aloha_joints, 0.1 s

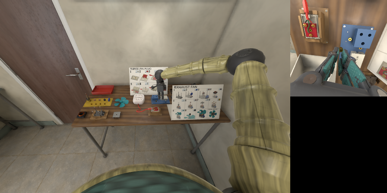R joints 111 31 48 89 109 70 -29, 812 -221 96, -8 -13 -99, 97 -26 -4, 10. Torso joints 702. Camera 134 -8 709, 75 -7 -66, -9 -100 0
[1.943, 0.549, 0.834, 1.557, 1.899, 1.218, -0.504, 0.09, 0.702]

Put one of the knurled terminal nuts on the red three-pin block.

[1.933, 0.580, 0.876, 1.611, 1.850, 1.188, -0.817, 0.00, 0.702]
